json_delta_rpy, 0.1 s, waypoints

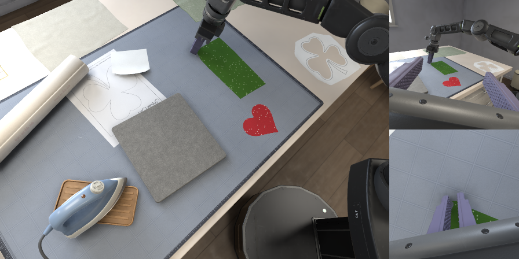R 635 -592 18, 25 -6 -97, -23 -97 0, 14. L 389 49 269, 8 -99 -7, -98 -7 -17, 110. Camera 672 -9 637, -7 -41 -91, -99 -5 10

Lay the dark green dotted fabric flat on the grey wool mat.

{"right": {"position": {"x": -0.1, "y": -0.1, "z": -2.0}, "rotation": {"roll": 0.2, "pitch": -0.1, "yaw": 0.2}, "grip": 0.06}, "left": {"position": {"x": -0.2, "y": -0.3, "z": -0.4}}}
